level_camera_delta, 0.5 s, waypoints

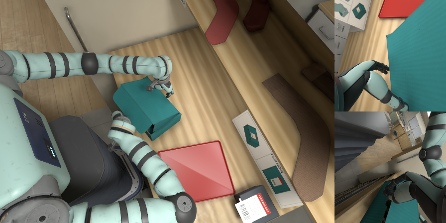R -165 791 295, 21 96 17, -60 -1 80, 0, tips 11 41 102, 21 40 103, 2 41 106. L -23 812 451, -50 85 18, -84 -52 14, 81, tips 13 11 103, 18 -89 104, 3 -89 105. Base. Camera 912, 2 92 40, 100 -2 0

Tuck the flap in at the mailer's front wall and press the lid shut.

R489470501498500503500t497497501i499499499m500502500 L500502500508506502500t500500500i500499500m500500500 B500500500
